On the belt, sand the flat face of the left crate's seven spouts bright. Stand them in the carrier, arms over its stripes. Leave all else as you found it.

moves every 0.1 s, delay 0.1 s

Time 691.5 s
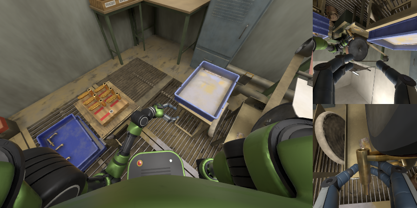C558 R661699287539580544575500434020t500480645i512517645m488517646e567655249 L531647326594535502497502600051t500535646i512466646m488466647e442655234 E496558

R447512516499500499500t500520493i500480491m500483493 L494500508507496509500
R439505522497498497500t500519493i500481491m500484493 L493501509508496510500
R438498521494495495500m500485493 L493501510509495510500
R447488512491491491500t500518494i500482492m500485494 L492501510509495510500
R460482505488487488500m500486494 L492501511509495511500
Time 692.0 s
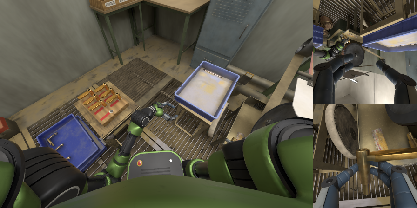C558 R641703293541581542577495436021t500479645i512517645m488517646e548655248 L529648329588546511492492599051t500535646i512466646m488466647e442655235 E496558

R475478501488484485500i500483492 L492501511509495511500
R485477502488482484500 L492501511509495511500
R494476506489481484500i500483493 L492500511509495511500
R500476510490481484500i500484493m500487495 L491500511509494511500
R505476515491480484500 L491500511509494511500
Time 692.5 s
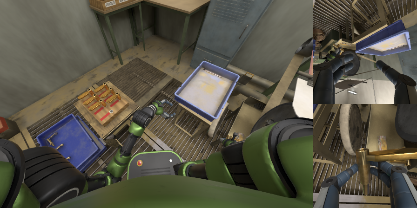C558 R633695295548579540585470456021t500479646i512517645m488517646e537654245 L526649334580556522488479597051t500535646i512466646m488466647e443655236 E496558

R507477519492480484500 L491501511509494511500
R509477523493479485500 L491500511509495511500
R510477526494479485500 L491500511510495511500
R511476531495479485500 L491500511510495511500
R511476534495478485500 L491500511509495511500
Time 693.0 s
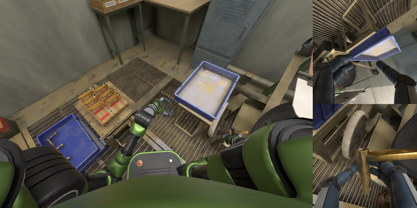C558 R636687303552573545585450484021t500479646i512517645m488517646e542654244 L522649339569564535485465593051t500535646i512466646m488466647e443655237 E496558

R510475538496478485500 L491501511509495510500
R509475541496478485500 L491500511509494510500
R508475545497478485500 L491500511509494511500
R506475547497477485500 L491499511509494511500
R504475550498477486500 L491499511509495511500
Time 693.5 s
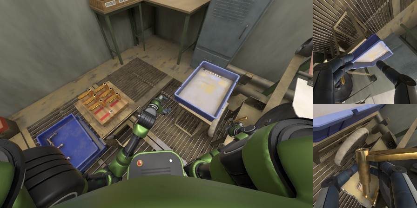C558 R640678319550565556574434510021t500479646i512517645m488517646e552655247 L518650343556568547484453587051t500535646i512466646m488466647e443655238 E496558

R501474552498477486500t500519493i500485494 L491499511509495511500
R498474554498477487500 L491499510509495511500
R495474556499477487500 L491499510509495511500
R492473557499476487500 L491500510509495511500
R488474558499476487500 L492500510509495511500
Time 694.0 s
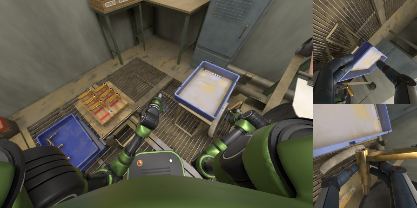C558 R640669340542559569555423533021t500479646i512517645m488517646e563655255 L515650348543569558487441580051t500535646i512466646m488466647e444655239 E496558

R484474559499476488500 L492499510509495511500
R481475559499476488500 L491499510509495511500
R478475559499476489500 L491499510509495511500
R474476559499476489500 L491499510509495511500
R470476558499476490500 L492499510509495511500
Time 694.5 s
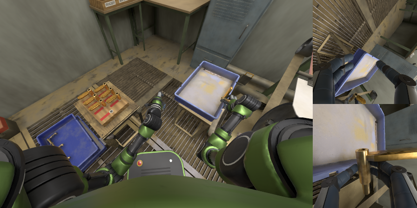C558 R633660363527555579529417548021t500479646i512517645m488517646e571652267 L511650352528567569491430571051t500535646i512466646m488466647e445655240 E496558

R467477557498476490500 L492498510508495511500
R464477556498476490500i500486495m500488496 L492498510508495511500
R461478555498476490500 L492498510508495511500
R457479553498476491500 L491498510509495512500
R454480551498475491500 L491498510509495512500
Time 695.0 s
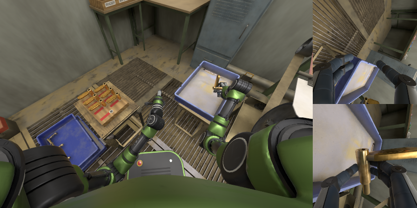C558 R620653385508555583501416555021t500479646i512517645m488517646e576648281 L508650357514562577498422563051t500535646i512466646m488466647e446655241 E496558

R451481548498475492500 L491498510509495512500
R449482546498475492500t500520492 L492497509509495511500
R446483544498475492500 L492497509509495511500
R444484541497475492500 L492497509509495511500
R442485538497476492500 L491497510508495511500
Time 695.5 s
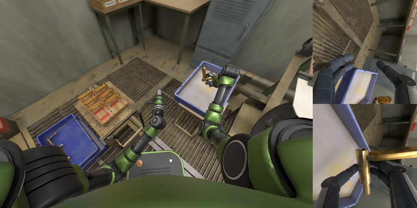C558 R600647403487558580474420554021t500479646i512517646m488517646e575641295 L505649361499554584507416554051t500535646i512466646m488466647e447655242 E496558

R440486535496476493500 L491497510508495511500
R438488532496475493500 L491497510508495511500
R437489529496475493500 L491497510509495512500
R435490525496475493500 L491496510509495512500
R435491522496475493500 L491496510509495512500
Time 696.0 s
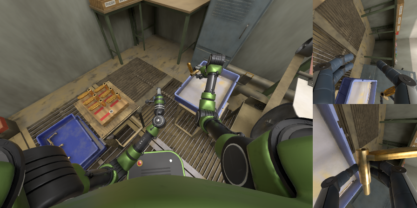C558 R577643416468564570449426545021t500479646i512517646m488517646e570633308 L501648365486543589517412545051t500535646i512466646m488466647e449655244 E496558

R434493518495475494500 L490496511508496511500
R434494515494475494500 L490496511508496511500
R434495511494475494500 L489497511508495511500
R434496507494475494500 L489496511508495512500
R434498503494475494500 L489496511509495512500
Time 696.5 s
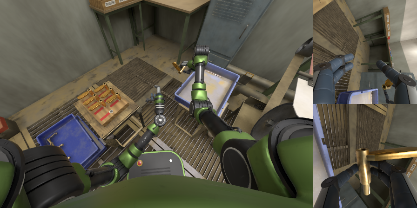C558 R551642423454572551431434530021t500479646i512517646m488517646e561624319 L497646369475531592528411537051t500535646i512466646m488466647e451655246 E496558

R435499500493475494500 L489496511509495512500
R436500496493475495500 L489496512509496512500
R438501493492475495500 L488496512508496511500
R440502489492475495500 L489497511507496510500
R441503486492475495500 L491497509506497508500
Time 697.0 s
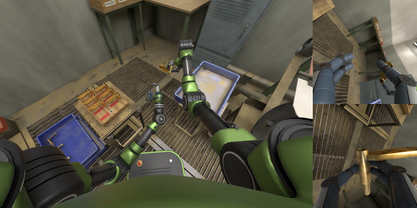C558 R527643422446580527419442511021t500479646i512517646m488517646e550615326 L493645374465516592540413530051t500535646i512466646m488466647e452655249 E496558

R443504482492475495500 L494497505504498506500
R445505479491476495500 L496498502
R448506476490476495500
R450507473490476495500
R453508471490476495500
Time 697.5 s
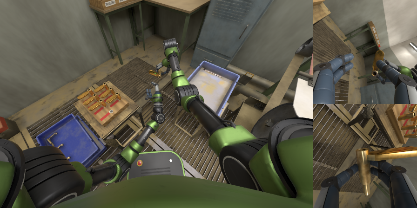C558 R505646414448585500415448490021t500479645i512517646m488517646e539606329 L491644376462509592545415527051t500535646i512466646m488466647e453655250 E496558

R456508469490476496500
R463507470490479496500
R470505474492482497500
R481503482494488498500
hold
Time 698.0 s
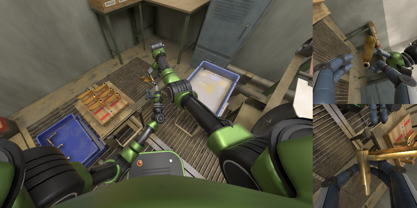C558 R491650403457587475418451472021t500479645i512517646m488517646e529599330 L491644376462509592545415527051t500535646i512466646m488466647e453655250 E496558

R497499495
hold
hold
hold
Rt500520492i500486495m500487495
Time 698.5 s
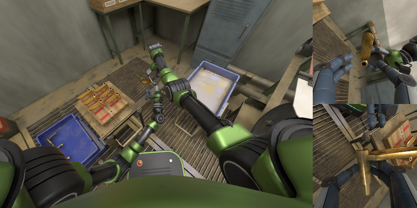C558 R489650401458586471419451470021t500479645i512517646m488517646e527597330 L491644376462509592545415527051t500535646i512466646m488466647e453655250 E496558

hold
hold
R501498498
hold
hold
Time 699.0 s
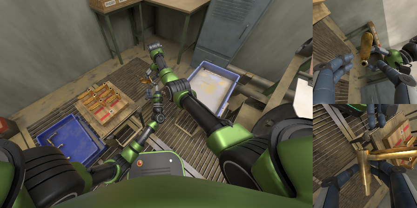C558 R489650401458586471419450470021t500480645i512518646m488518646e527597330 L491644376462509592545415527051t500535646i512466646m488466647e453655250 E496558

hold
hold
hold
hold
hold
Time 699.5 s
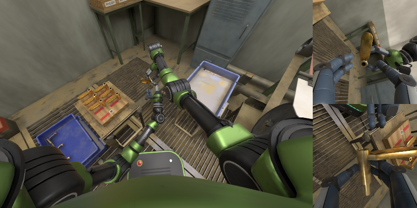C558 R489650401458586471419450470021t500480645i512518646m488518646e527598330 L491644376462509592545415527051t500535646i512466646m488466647e453655250 E496558

hold
hold
hold
hold
hold
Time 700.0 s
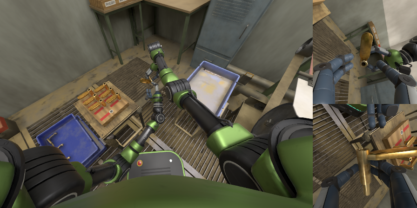C558 R489650401458586471419450470021t500480645i512518646m488518646e527598330 L491644376462509592545415527051t500535646i512466646m488466647e453655250 E496558

hold
hold
hold
hold
hold
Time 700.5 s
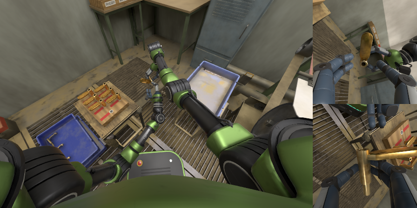C558 R489650401458586471419450470021t500480645i512518646m488518646e527598330 L491644376462509592545415527051t500535646i512466646m488466647e453655250 E496558

hold
hold
hold
hold
hold
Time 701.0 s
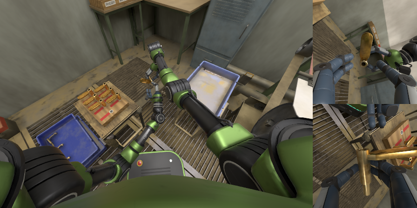C558 R489650401458586471419450470021t500480645i512518646m488518646e527598330 L491644376462509592545415527051t500535646i512466646m488466647e453655250 E496558

hold
hold
hold
L498501507501500501500
L495502515501500502500
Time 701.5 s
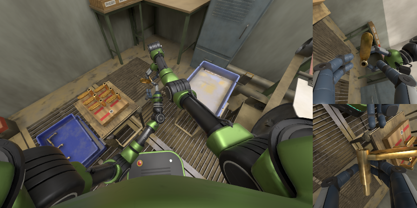C558 R489650401458586471418450470021t500480645i512518646m488518646e527598330 L491644376462509592545415527051t500535646i512466646m488466647e453655250 E496558

L491504524501500503500
L489504528
L489503529500500502500
L490502526
L492500520
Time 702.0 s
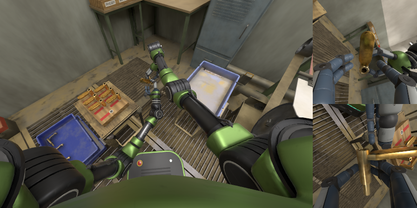C558 R489650401458586471418451470021t500480645i512518646m488518646e527598330 L488646385462507592547416526051t500535646i512466646m488466647e455654255 E496558

L495500513
L497500507
hold
hold
hold
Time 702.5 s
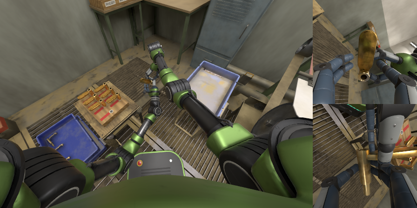C558 R489650401458586471419451470021t500480645i512518646m488518646e527598330 L486646390462507592547416526051t500535646i512466646m488466647e456653259 E496558

Lt500497499i500502500m500503499
Lt500495499i500505500m500506499
Lt500495500
Lt500496500i500505500m500505500
Lt500496500i500505500m500504500
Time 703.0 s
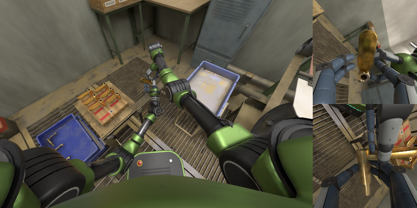C558 R489650401458586471419450470021t500480645i512518646m488518646e527598330 L486646390462507592547416526042t500530645i512470646m488471646e456653259 E496558

Lt500496500i500505500m500504500
Lt500496500i500505500m500504500
Lt500496500i500505500m500504500
Lt500501500i500505500m500504500
Li500499500m500504500
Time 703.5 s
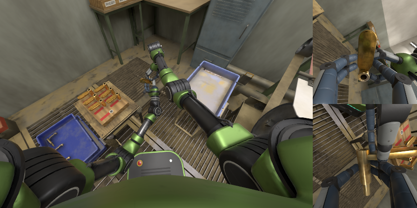C558 R489650401458586471418451470021t500480645i512518646m488518646e527598330 L486646390462507592547416526032t500526645i512476647m488477646e456653259 E496558

Lt500496499i500502499m500502499
Lt500482494i500512496m500510497
Lt500474490i500519493m500516494
Lt500477491m500517494
Li500519494
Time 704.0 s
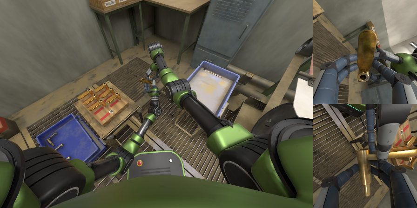C558 R489650401458586471419450470021t500480645i512518646m488518646e527598330 L486646390462508592547416526028t500523644i512477646m488478646e456653259 E496558

hold
hold
hold
hold
hold
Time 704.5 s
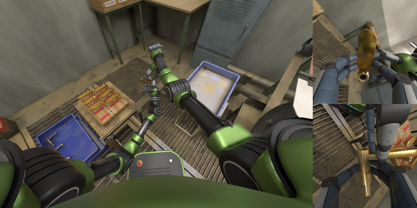C558 R489650401458586471419450470021t500480645i512518646m488518646e527598330 L486646390462508592547416526028t500523644i512477646m488478646e456653259 E496558

hold
hold
hold
hold
hold
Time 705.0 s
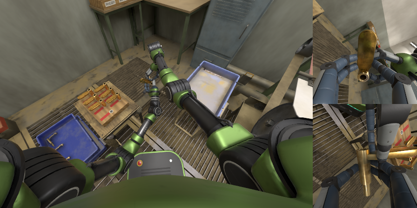C558 R489650401458586471419450470021t500480645i512518646m488518646e527598330 L486646390462508592547416526028t500523644i512477646m488478646e456653259 E496558

hold
hold
hold
hold
hold
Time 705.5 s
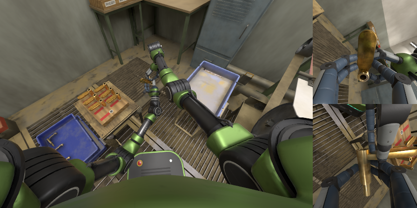C558 R489650401458586471419450470021t500480645i512518646m488518646e527598330 L486646390462508592547416526028t500523644i512477646m488478646e456653259 E496558

hold
hold
hold
hold
hold
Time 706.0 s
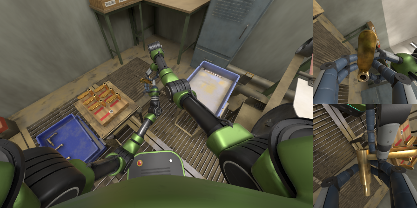C558 R489650401458586471419450470021t500480645i512518646m488518646e527598330 L486646390462508592547416526028t500523644i512477646m488478646e456653259 E496558

hold
hold
hold
hold
hold
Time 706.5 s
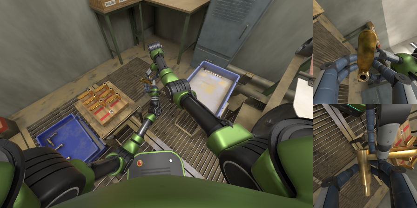C558 R489650401458586471419450470021t500480645i512518646m488518646e527598330 L486646390462508592547416526028t500523644i512477646m488478646e456653259 E496558

Lt500479492i500520493m500518493
hold
Rt500512496i500491497m500492498 Lt500482494i500518494m500516494
Rt500502500i500498500m500499500 Lt500484495i500516495m500514495
Rt500499500i500501500m500501500 Lt500485495i500515495
